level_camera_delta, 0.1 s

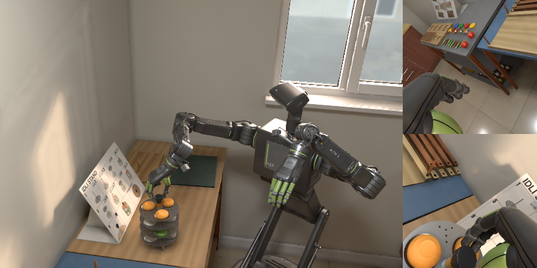R -145 964 1336, 0 100 -1, -95 0 -32, 26, tips 14 26 124, 23 67 125, 6 67 125, -10 42 57, -22 41 51. L 289 771 1096, 0 100 0, 63 0 78, 96, tips 15 12 123, 21 -106 124, 4 -106 125, -13 -107 122, -28 -104 102. Base. Camera 1194, 1 45 89, 100 -3 0

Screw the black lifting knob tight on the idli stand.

R501501499501554500485t502511498i500495499m500492497r500501499l500500500 L500501500 B500500500
